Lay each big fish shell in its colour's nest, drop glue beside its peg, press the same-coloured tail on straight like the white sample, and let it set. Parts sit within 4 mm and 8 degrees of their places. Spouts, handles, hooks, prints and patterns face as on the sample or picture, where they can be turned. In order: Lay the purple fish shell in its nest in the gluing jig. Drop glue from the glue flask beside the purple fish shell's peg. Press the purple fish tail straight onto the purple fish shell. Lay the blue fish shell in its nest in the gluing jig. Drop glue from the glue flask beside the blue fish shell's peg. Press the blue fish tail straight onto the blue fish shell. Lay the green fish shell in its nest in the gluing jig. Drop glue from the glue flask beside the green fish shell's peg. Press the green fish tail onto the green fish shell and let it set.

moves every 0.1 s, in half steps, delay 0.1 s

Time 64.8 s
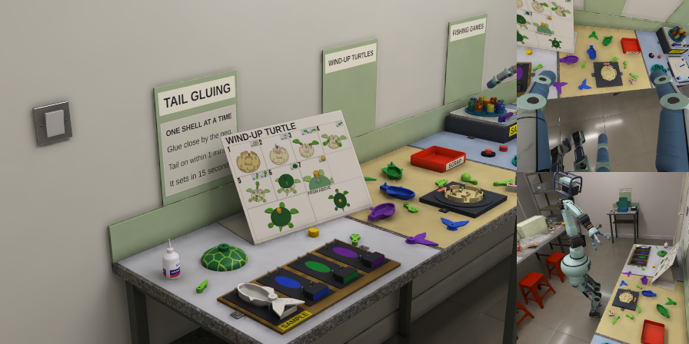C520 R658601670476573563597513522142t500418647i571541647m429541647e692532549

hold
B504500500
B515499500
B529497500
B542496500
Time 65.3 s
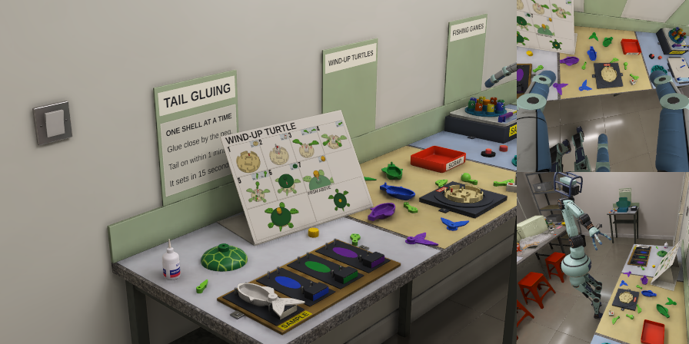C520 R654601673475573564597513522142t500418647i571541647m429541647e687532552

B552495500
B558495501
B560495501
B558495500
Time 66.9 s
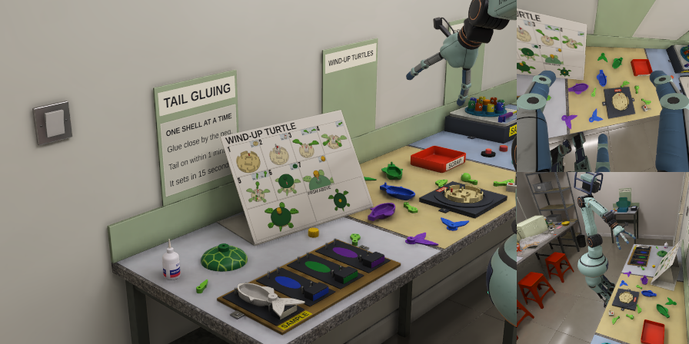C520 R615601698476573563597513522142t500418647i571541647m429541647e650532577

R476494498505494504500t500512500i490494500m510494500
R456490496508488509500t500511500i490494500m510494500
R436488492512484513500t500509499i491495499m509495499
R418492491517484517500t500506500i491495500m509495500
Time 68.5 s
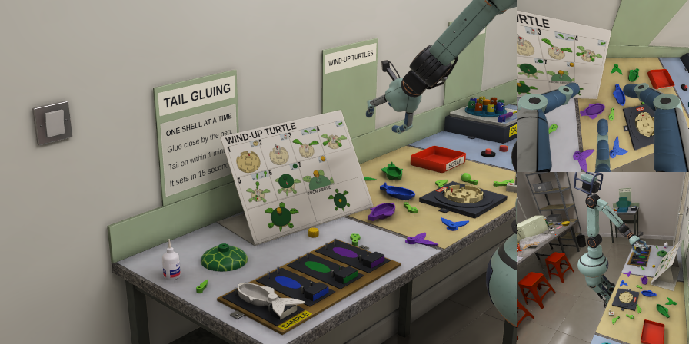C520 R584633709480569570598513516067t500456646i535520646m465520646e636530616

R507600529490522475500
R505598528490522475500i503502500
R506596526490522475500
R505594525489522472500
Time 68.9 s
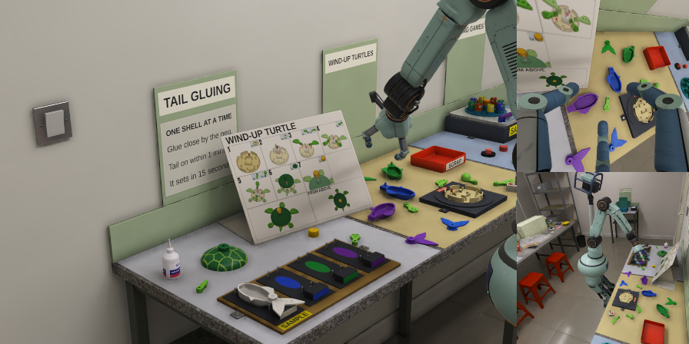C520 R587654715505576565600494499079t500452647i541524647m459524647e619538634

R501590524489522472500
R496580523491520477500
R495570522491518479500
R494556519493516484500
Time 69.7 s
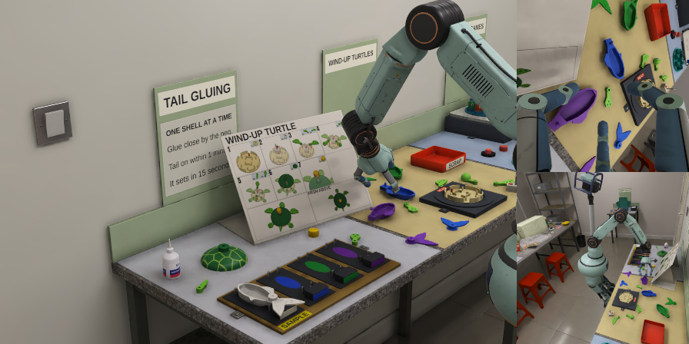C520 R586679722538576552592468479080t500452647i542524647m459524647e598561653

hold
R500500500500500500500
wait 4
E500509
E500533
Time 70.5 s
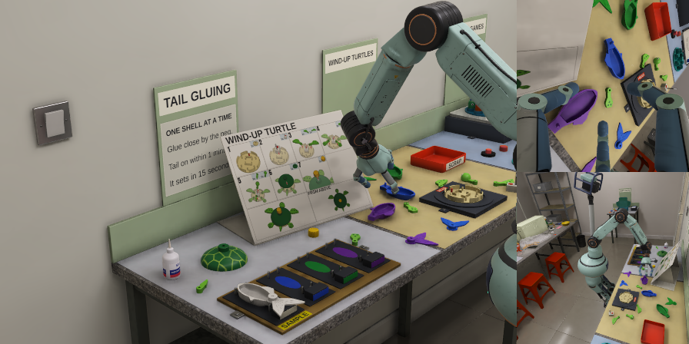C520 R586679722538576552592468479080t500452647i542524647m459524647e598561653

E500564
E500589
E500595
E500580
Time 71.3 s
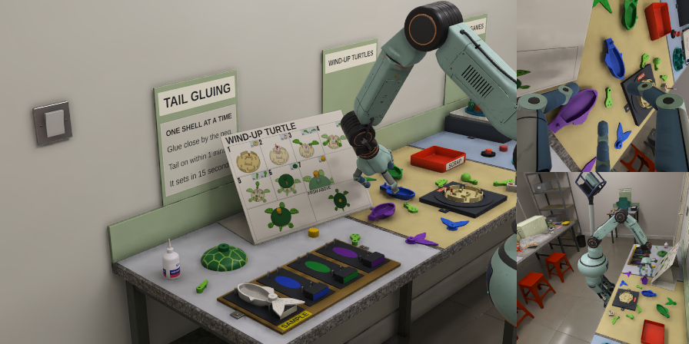C520 R586679722538576552592468479080t500452647i542524647m459524647e598561653

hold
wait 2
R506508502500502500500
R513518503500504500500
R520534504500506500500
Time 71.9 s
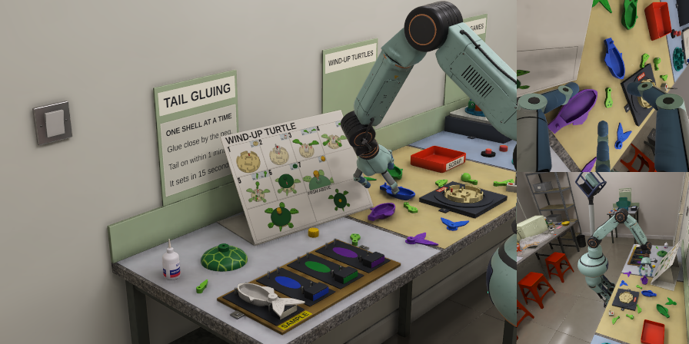C520 R587680723539576551592468478080t500452647i542524647m459524647e597562654

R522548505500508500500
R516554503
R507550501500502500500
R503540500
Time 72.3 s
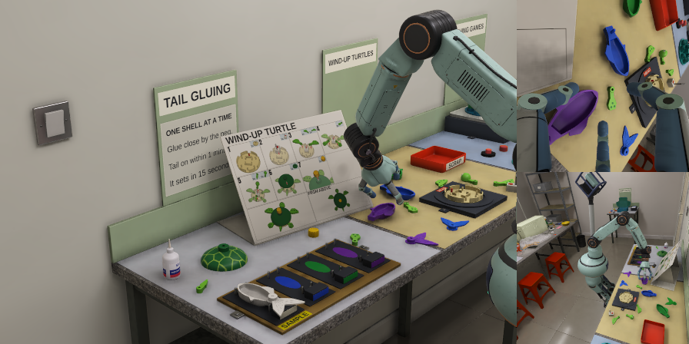C520 R591689723541576550591468475080t500452647i542524647m459524647e595567658

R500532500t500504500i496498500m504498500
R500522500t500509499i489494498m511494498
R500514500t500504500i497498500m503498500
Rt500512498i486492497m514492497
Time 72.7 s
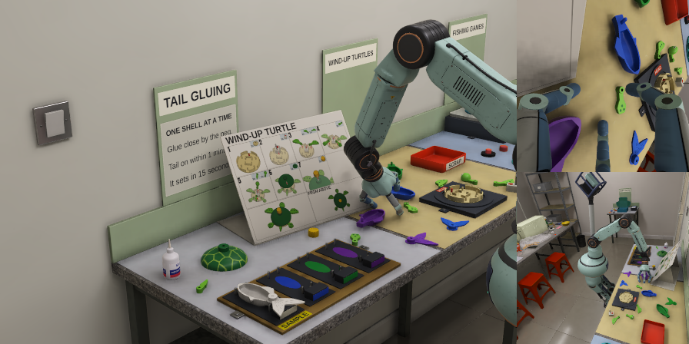C520 R591697723541576550591468474067t500458646i535521646m465521646e593573661

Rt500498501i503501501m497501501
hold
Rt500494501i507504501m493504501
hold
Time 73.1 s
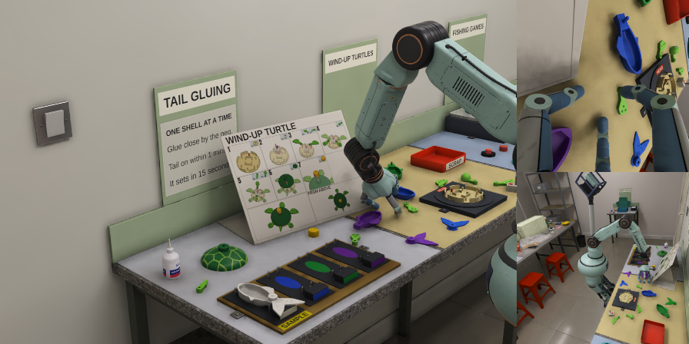C520 R591697723541576550591468474064t500459647i535520646m466520647e593573661

Rt500495500i505503500m495503500
R500492500
R500480500t500496500
R497462497
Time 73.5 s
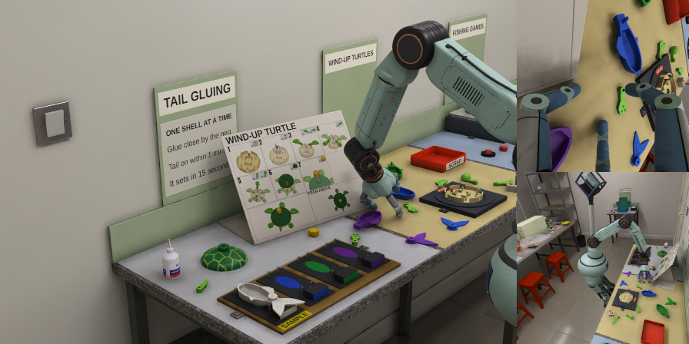C520 R591696723541576550591468474077t500453647i540523647m460523647e593571660

R492448494
R481450479499500502500
R469460466499498502500
R460472455
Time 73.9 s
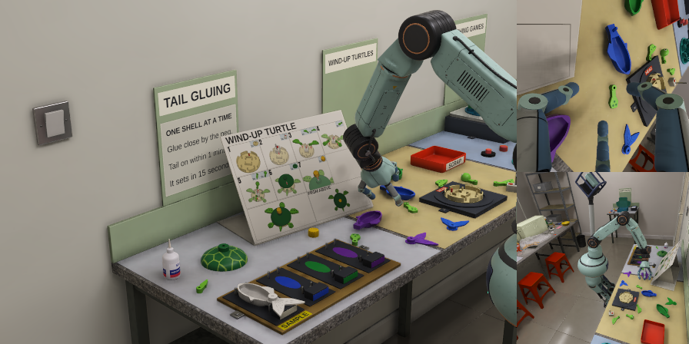C520 R588686720540577550592468475079t500452647i541524647m459524647e595564654

R458484451
R464492456
R472496465
R481498476
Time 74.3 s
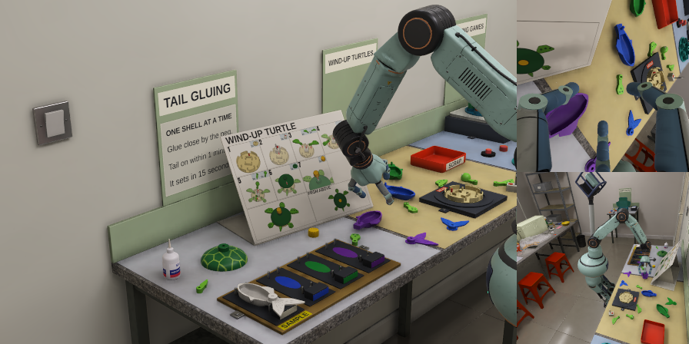C520 R580683710540577550592468476079t500452647i541524647m459524647e592562648

R489500488
R494500495
hold
hold
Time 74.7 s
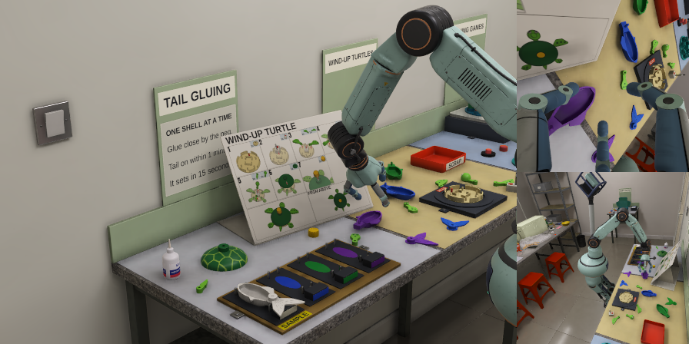C520 R577683708540577550592468476079t500452647i541524647m459524647e591562647

hold
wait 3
R503508503501502498500
R506516505
R508530506
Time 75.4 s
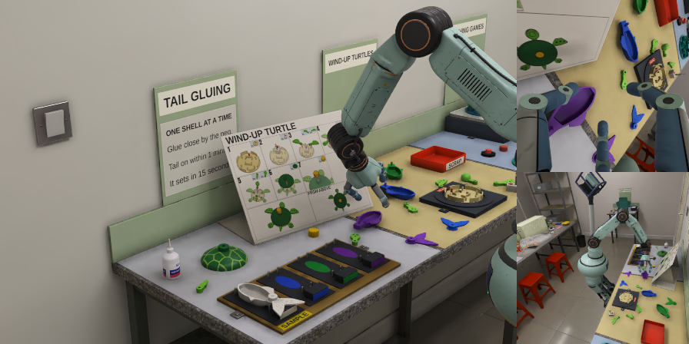C520 R578684708541577550591468474079t500452647i541524647m459524647e591564648

R508542506
R503544505
R500540503
R502532501
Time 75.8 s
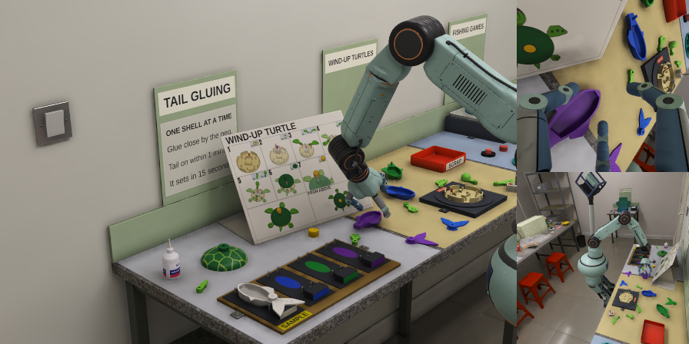C520 R579693709541576550591468474079t500452647i541524647m459524647e587570651

R500524500t500504500i497498500m503498500
R500516500t500509499i489494498m511494498
R500510500500500500500t500503500i497498500m503498500
Rt500512498i486492497m514492497
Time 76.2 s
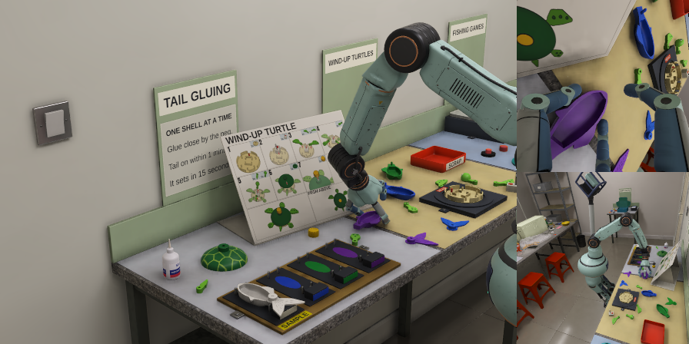C520 R579697710541576550591468474065t500458646i535520646m466520646e586573652

Rt500498500i503502501m497502501
hold
Rt500493501m492504501
Rt500498500m496502500
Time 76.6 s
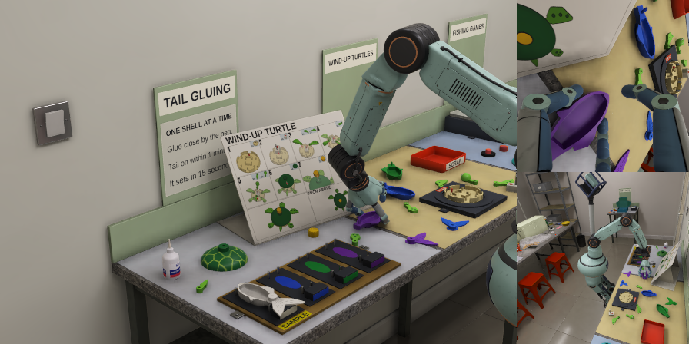C520 R579697709541576550591468474069t500457646i536521647m464521647e586573652

Rt500506500i494497500m506496500
Rt500512500i489494500m510494500
Rt500512500i489494500m511494500
Rt500502500i497498499m503498499
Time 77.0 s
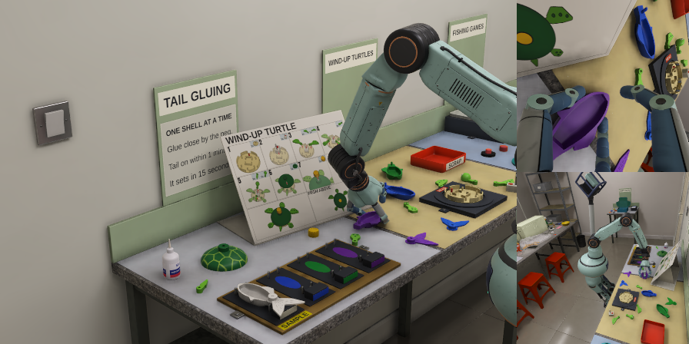C520 R579697709541576550591468474053t500465647i528517647m469518647e586573652

Rt500504498i495497497m507495497
Rt500508497i491494496m512491495
Rt500511496i490494496m512491495
Rt500512497i491495497m512489496
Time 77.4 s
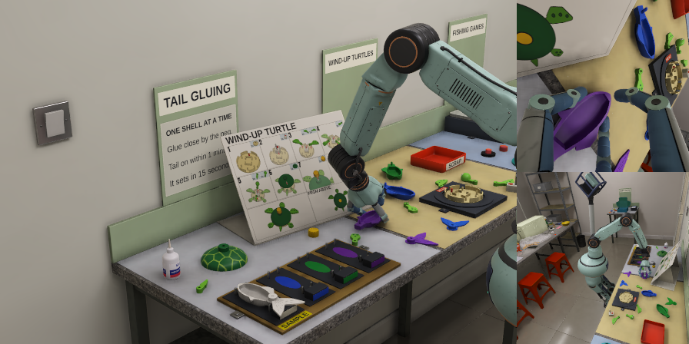C520 R579697709541576550591468474044t500466646i520512643m473519646e586573652

Rt500512497m510487496
hold
Ri499499500m509486496
hold
R500490500m509485496
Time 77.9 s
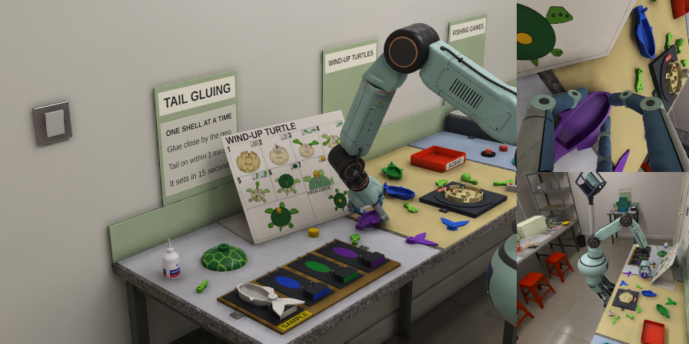C520 R579697709541576550591468474040t500467646i515509642m474520646e586573652

R498476499
R494458498500496500500
R491446495500490503500m509484495
R486448488499480504500
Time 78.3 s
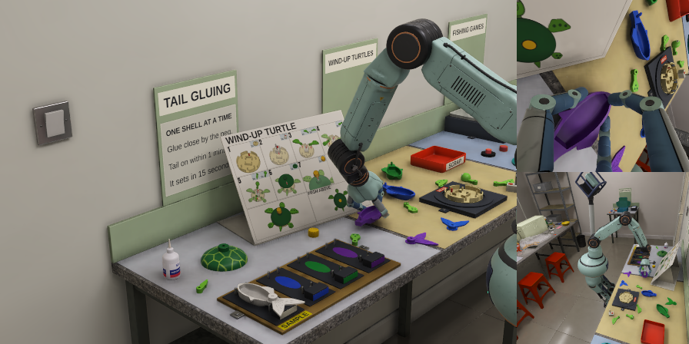C520 R578691709540577551592468476040t500467646i515509642m473519646e589566649

R482456482499474504500
R475466476499470504500
R474472472498466506500
R473478467498464506500
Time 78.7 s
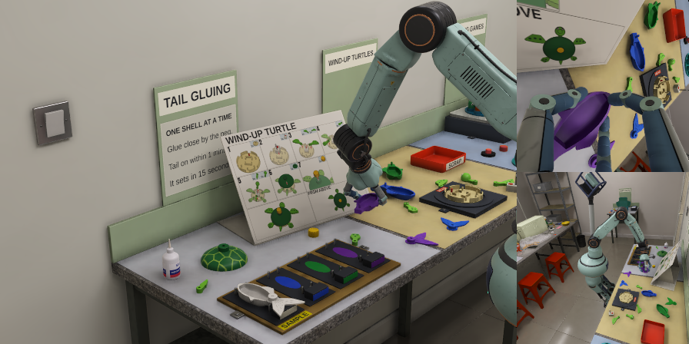C520 R573682705525578557596472496040t500466646i515509642m473518646e594557643

R475484465498464506500
R474488462496464505500
R474490460497464503500
R474492457497466503500m509484496
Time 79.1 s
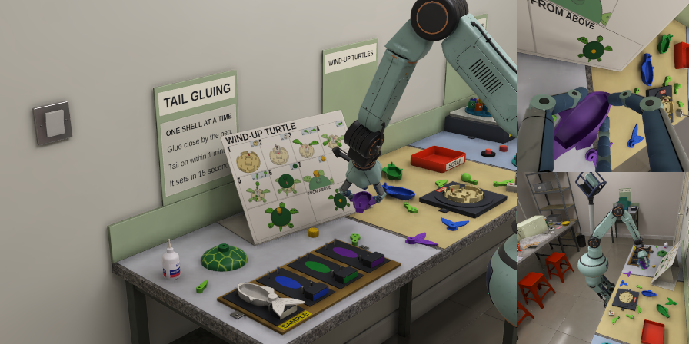C520 R567678697506580560594475523040t500466646i515509642m472518646e598551637

R474496457499464502500
R472500455499464502500
R471504454500464500500
R471506451498464499500
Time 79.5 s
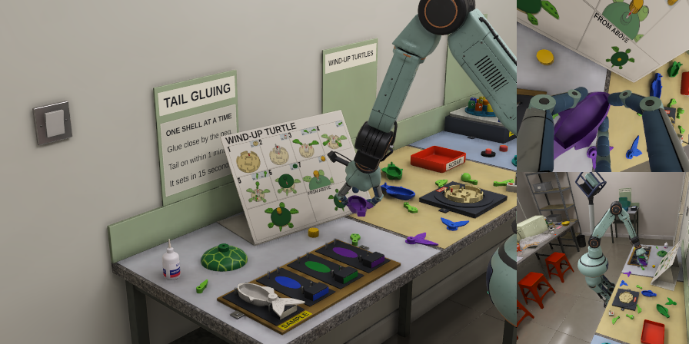C520 R561678687489580558585477548041t500466646i515509642m471518647e599548633

R472508450500464497500
R472512450501464498500
R472516450501464498500
R473518448501464498500
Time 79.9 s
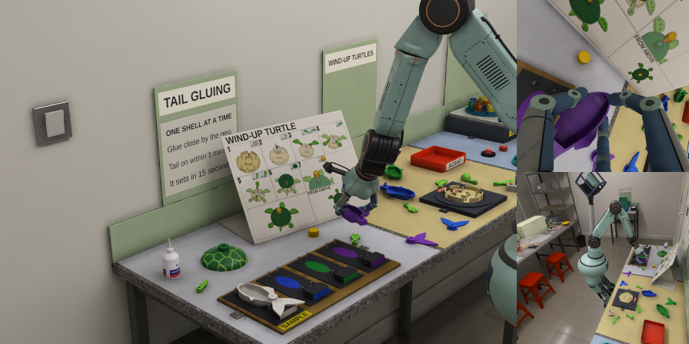C520 R554680676475580554568475569041t500466646i515509642m471518647e598548630

R473520451501464498500
R478522455500466500500
R481522460500470500500
R484518466500476500500
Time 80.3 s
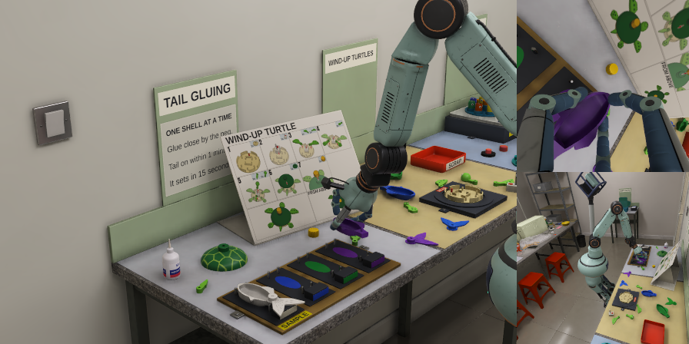C520 R549684667464580548550473582041t500466646i515509642m471518647e595550629

R488516474500480500500
R493510484500488500500
R495506490500492500500
R497504495
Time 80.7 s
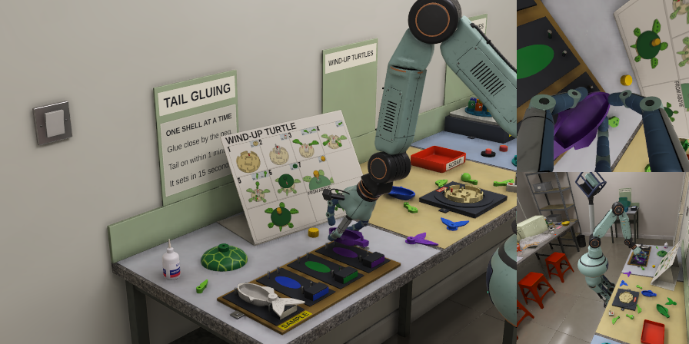C520 R546687660458580542537473589041t500466646i515509642m471518647e592553628

hold
hold
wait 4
R500502500501498498500
R501506498505496494500
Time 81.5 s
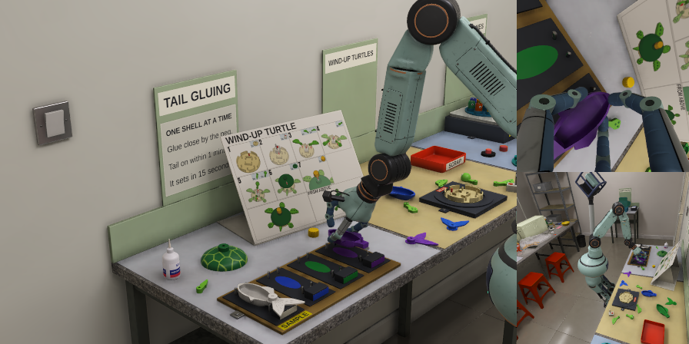C520 R546688660457580542536473589041t500466646i515509642m471518647e591553628

R501510498508494494500
R500510500505496497500
R502510501504498498500
R502510501
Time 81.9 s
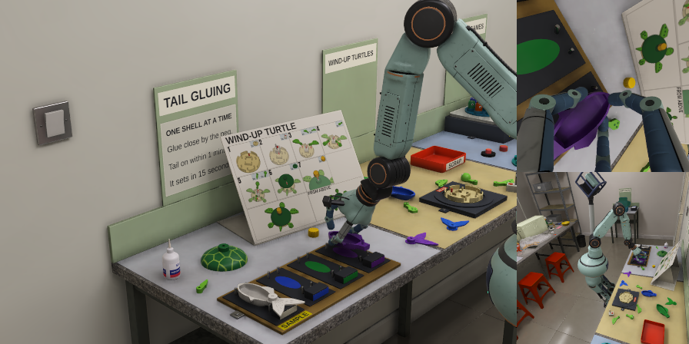C520 R546690660458580544532468589041t500466646i515509642m471518647e589555628

R500510500
R500510500
R500510500
R500510500
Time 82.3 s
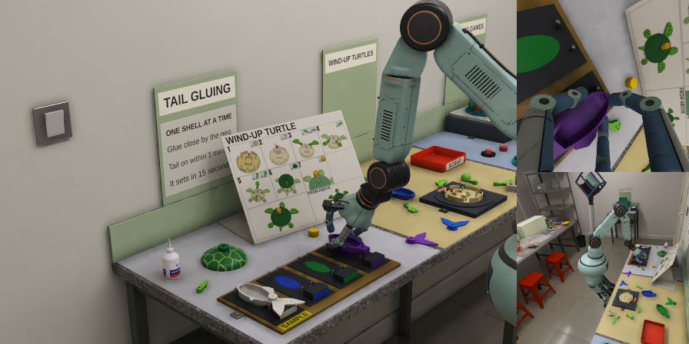C520 R546692660458579544531467589041t500466646i515509642m471518647e587557629

R500510500
R500510500
R500508500
R500506500
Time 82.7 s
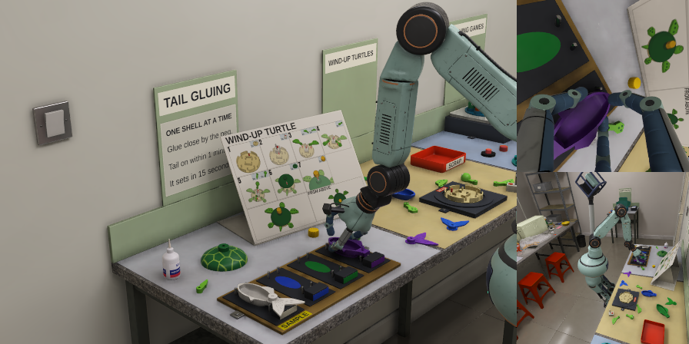C520 R546694660458579544531467589041t500466646i515509642m471517647e586559629

R500506500
R500506500
R500500500
hold
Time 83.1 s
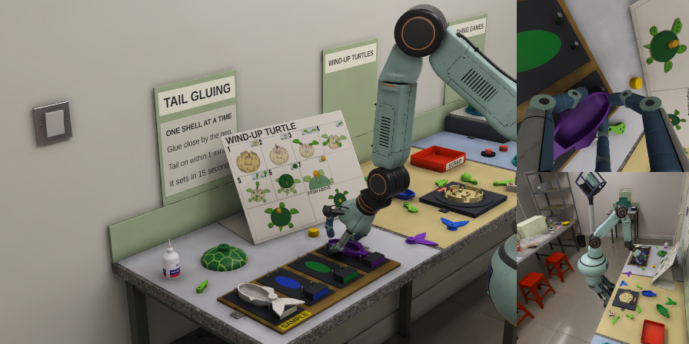C520 R546695660458579544531467589041t500467646i515509642m470518647e585559629

hold
hold
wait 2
R501498498t500509498m512489495
Rt500504499m505494498
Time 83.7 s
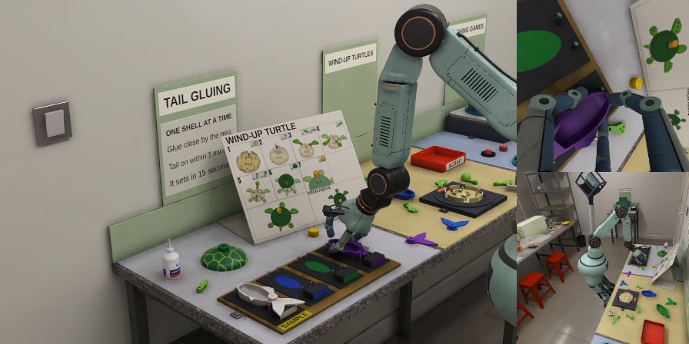C520 R546695660458579544531467589041t500466646i515509642m471518647e585559629

R500498500t500499500m499500500
Rt500498499i502501500m497501500
Rt500496499i504503500m496502500
Rt500487500i518511503m489505500
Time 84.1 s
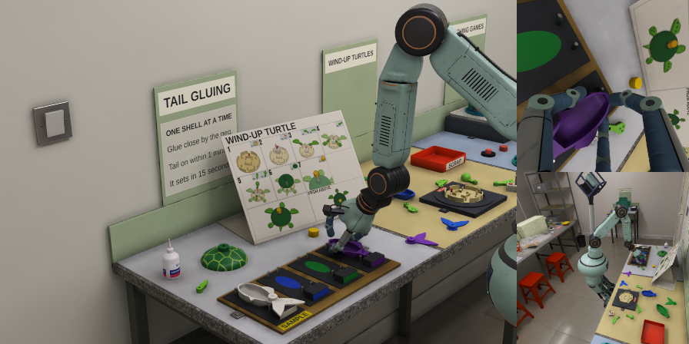C520 R546695660458579544531467589046t500463646i517509642m468519647e585559629

R500494500t500486500i522513504m489506499
R500484500t500492501i519511504m492504500
R500472500i511506502m497501500
R500464500i506503501
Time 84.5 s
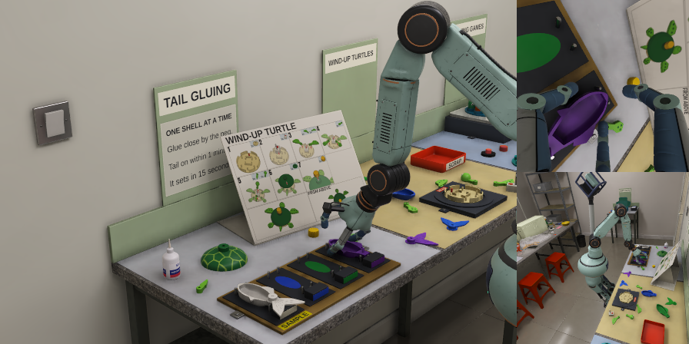C520 R546691660458579544531467589078t500451647i538522646m458524647e588556628

R500468500
R500478500
R500490500
hold
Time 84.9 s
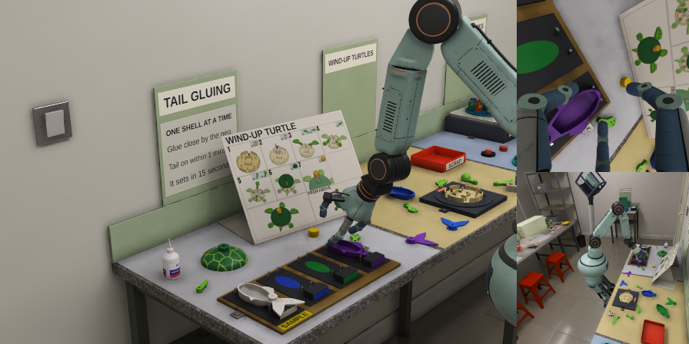C520 R546686660458579544531467589080t500452647i541524647m458524647e592552627

hold
R490494497500498500500t500505500i496498500m504498500
R478488492502494501500
R458482485504488501500t500501500i499500500m501500500
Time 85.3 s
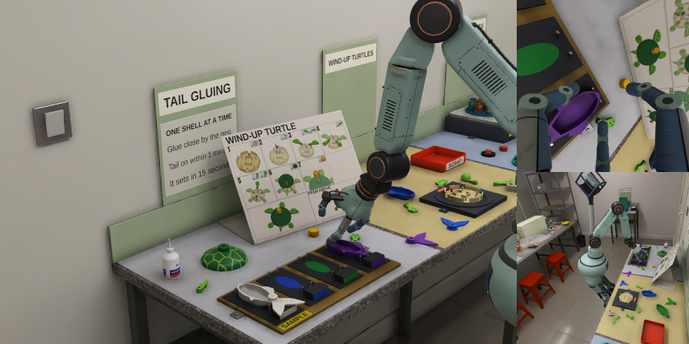C520 R544685659457579544530467589074t500455647i539522647m461523647e593551626

R439476477506482502500t500504499i494497499m506497499
R421472469507478504500t500501500i499500500m501500500
R412474464510478503500t500505499i494496499m506496499
R406480462513476503500t500500501i501500500m499500500
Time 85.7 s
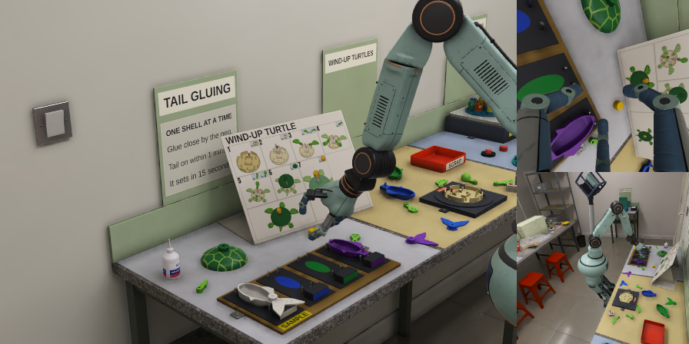C520 R527679653450576541517462591068t500458646i535521646m464521647e591551622

R405484461513476503500t500499500m499500500
R405490461513478503500
R403492460515480505500
R404496458516480506500
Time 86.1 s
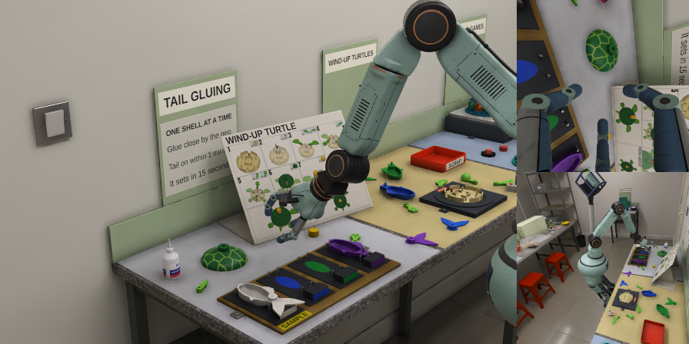C520 R509677645442571540504454588069t500457646i536521646m463521646e587555618

R404500458518482507500
R405502461519486508500
R403502460522486508500
R406504456523488509500
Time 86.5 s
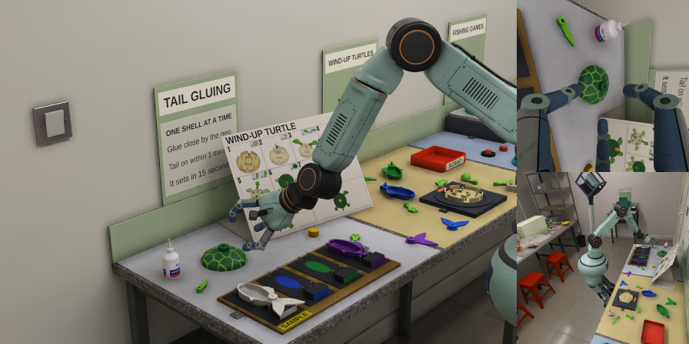C520 R484677636433561543495440580069t500457646i536521646m463521647e575566611

R407504458523490509500
R413504460523492509500
R422504462521494510500
R438504468516496509500
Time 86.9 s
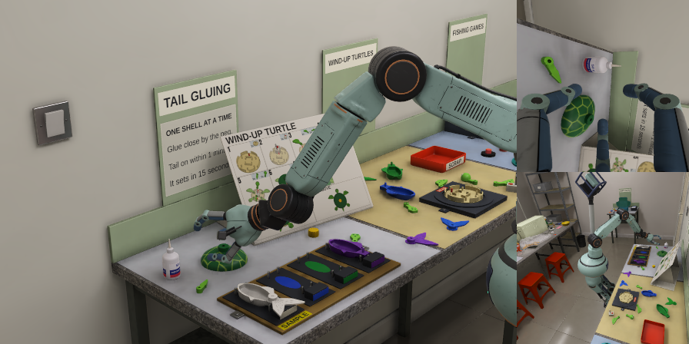C520 R465677627427550548495427568069t500457646i536521646m463521647e567580604

R451502477513496509500
R469500484510496506500
R481500492
R490500497502500501500
